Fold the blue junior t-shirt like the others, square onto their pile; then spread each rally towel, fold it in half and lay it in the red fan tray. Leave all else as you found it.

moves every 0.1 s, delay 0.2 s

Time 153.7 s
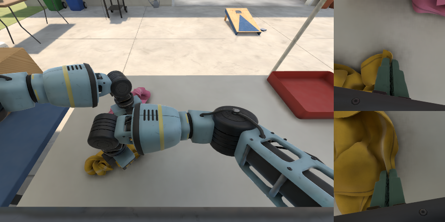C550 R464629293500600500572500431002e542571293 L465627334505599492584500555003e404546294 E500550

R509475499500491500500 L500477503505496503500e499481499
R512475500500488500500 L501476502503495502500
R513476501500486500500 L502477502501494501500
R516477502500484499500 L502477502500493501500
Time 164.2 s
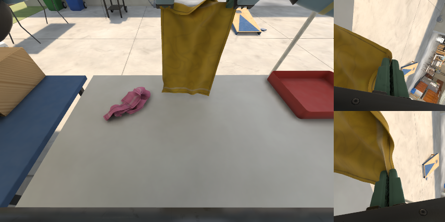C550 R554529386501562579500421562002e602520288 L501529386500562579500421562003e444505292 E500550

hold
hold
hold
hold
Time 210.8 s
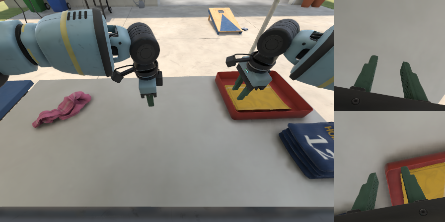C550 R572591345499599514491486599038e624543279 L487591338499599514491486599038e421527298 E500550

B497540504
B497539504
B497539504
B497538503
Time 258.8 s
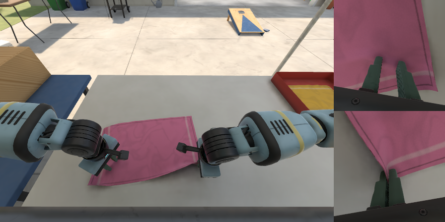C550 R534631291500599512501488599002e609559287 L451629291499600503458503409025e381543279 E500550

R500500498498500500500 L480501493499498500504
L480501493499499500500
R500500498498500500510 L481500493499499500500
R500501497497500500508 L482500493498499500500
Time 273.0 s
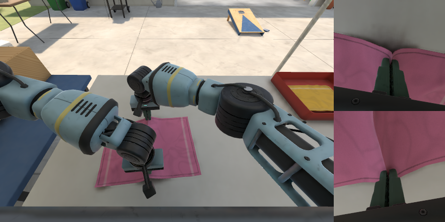C550 R482624342500600500400500493002e543557297 L486624283500600500400500493003e415543299 E500550

R504469500500504500500e509481504 L500469500500504500500
R506466501500505500500 L500467501500505500500
R508465501500505500500 L500466501500505501500
R510468501500505500500 L500467501500505501500
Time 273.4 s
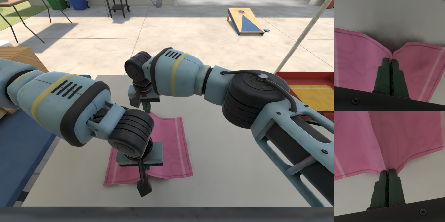C550 R483611342500600500400500498002e546551299 L485611283500600500400500499003e414534297 E500550

R511468501500505500500 L500467501500505500500
R512469501500505500500 L499470501499505500500
R513472501500505500500 L499472502500505500500
R515475502500507500500e514483501 L499475503501507500500
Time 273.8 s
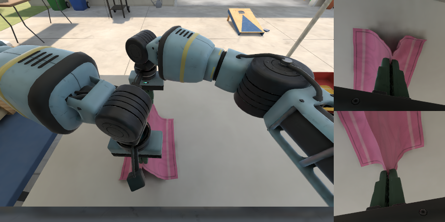C550 R487597342500600500400500506002e551543300 L485597284500600501400500506003e412525295 E500550

R517477503501510500500 L499477504502510501500
R520479502502512500500 L499479506502512501500
R524482502503513500500 L499481508503513501500
R528482503504514501500 L498483510503514501500e496490495
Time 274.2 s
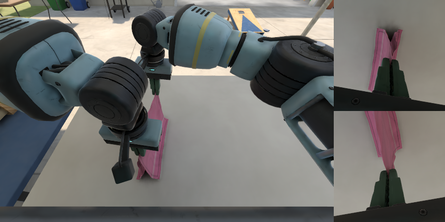C550 R494586343500600502402500518002e558536301 L485586286499600502402499518003e410520293 E500550

R529484502504514501500 L498484511503514501500
R529486501503514501500 L499486511504514501500
R527487501503514501500 L500487512504514501500
R527489501503514501500e526491495 L501489513504514501500
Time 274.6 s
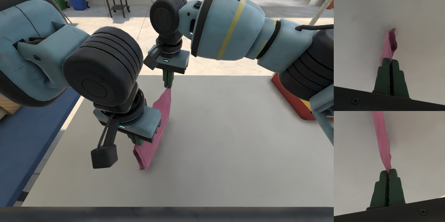C550 R506578344500600508407497538002e570532300 L484578290499600507408497538003e408516291 E500550

R527490500503513501500 L503490514504513502500
R527491500504513502500 L504491515504513502500
R527493500504514502500 L505492516504514502500
R526492500504514502500 L505492517504514502500
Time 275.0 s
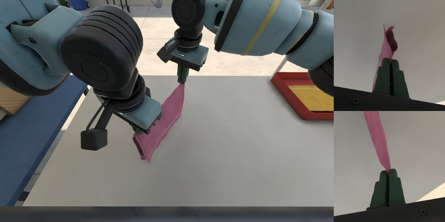C550 R516574344500599512416493553002e582529298 L485574295499599512416493554003e409514291 E500550

R525492499503514502500 L505492518504513502500
R525493499503513502500 L505493519504513502500
R525493499504513502500e523495490 L506494519504514503500
R524494500505513503500 L507494520505513503500e507496501
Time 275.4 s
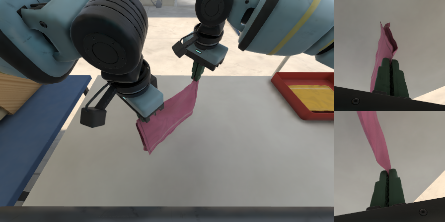C550 R527571344500598518429487569002e593529295 L487571302500598518429487569003e410514291 E500550

R523494500505513503500 L507494520506513503500
R523494500506513503500 L508494522506513504500
R522495500506513504500 L509496522506512504500
R521495500506512504500 L509495524506512504500
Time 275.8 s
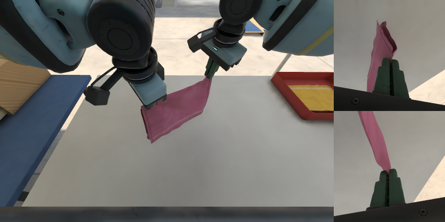C550 R538568343500597525444479580002e603527290 L489568311500597525445479580003e413513292 E500550

R520495500506512504500 L510495524507513504500
R519495501506512504500 L510495524507512504500
R518496501506512504500 L509496525506512504500
R517497502506512504500 L509496526506511504500e511498502
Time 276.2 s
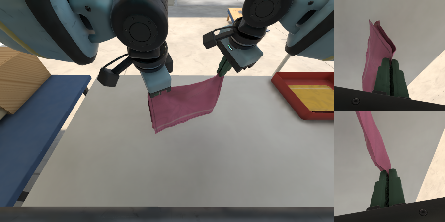C550 R548565343500594535463468587002e612528285 L494566322499594535464467588003e418513293 E500550

R515497503506511505500 L509496526507511505500e511496501
R513497503506510505500 L509496524507510505500
R512497503506509505500 L508497523506509504500
R510497504505507504500 L508497521505508504500
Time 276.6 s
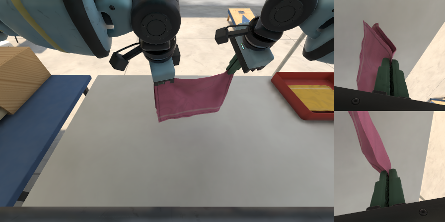C550 R554564344501591542479459589002e618529280 L498564332500591542480459589003e423512294 E500550

R508498504504506503500 L507498519505507503500
R506499503503506503500 L506498516504506503500
R506499502503505503500 L504498514503505502500
R504499502503504502500 L504499511503504502500
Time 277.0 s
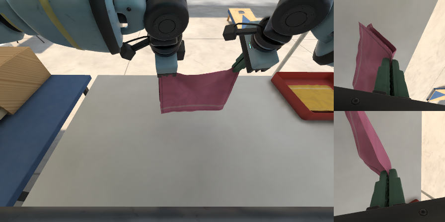C550 R559563346501587549493451587002e622530277 L501563342500587550494450587003e427513295 E500550

R503499502502503502500 L503499508502503502500
R502499502502503501500 L503499506502502501500
R502499501501502501500 L502499506501502500500
hold
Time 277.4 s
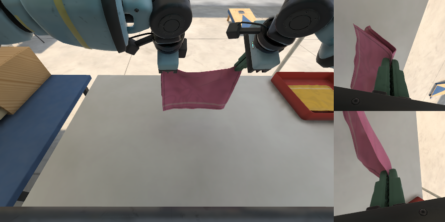C550 R561562347501585552500448585002e623531276 L503563346500585552501448585003e429514296 E500550

hold
hold
hold
hold
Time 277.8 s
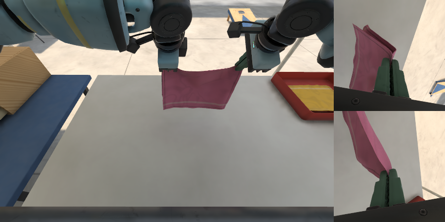C550 R561562347501585553501447585002e624531276 L503562348501585553502447585003e429514296 E500550

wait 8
B500498500
B500496500
B501493499
B501491499
B501489499
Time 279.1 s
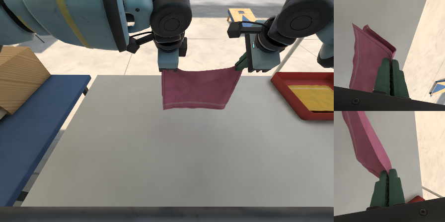C550 R561562347501585553501447585002e623531276 L503562347501585553502447585003e429514296 E500550

B501487499
B501485499
R501500500 B501483499
B501481498
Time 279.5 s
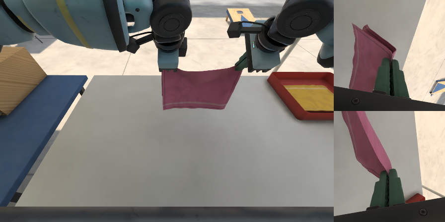C550 R561562347501585553501447585002e624531276 L503562347501585553502447585003e429514296 E500550

B501479498
B502478498
B502476498
B502474498
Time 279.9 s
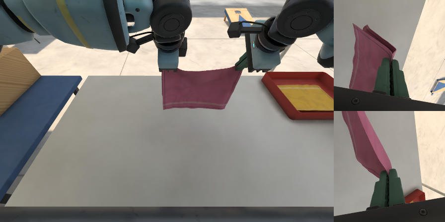C550 R561562347501585553501447585002e623531276 L503562347501585553502447585003e428514296 E500550

B502472498
B502470498
B502469497
B502467497
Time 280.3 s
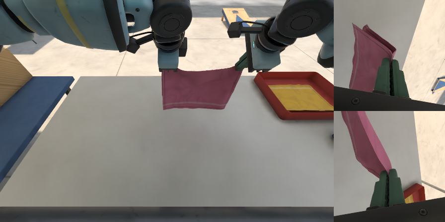C550 R561562347501585553501447585002e622531276 L503562347501585553502447585003e428514296 E500550

B502466497
B502465497
B503464497
B503463497
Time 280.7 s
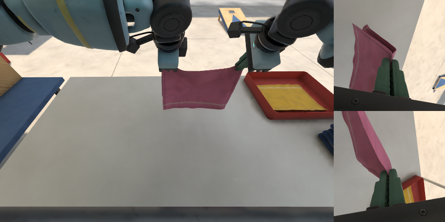C550 R561562347501585553501447585002e622531276 L503562347501585553502447585003e427514296 E500550

B503462497
B503462497
B503461497
B502460497
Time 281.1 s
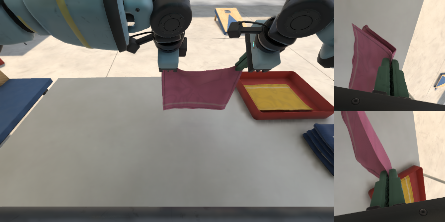C550 R561562347501585553501447585002e622531276 L503562347501585553502447585003e427514296 E500550

B502460496
B503460496
B503459497
B503459497
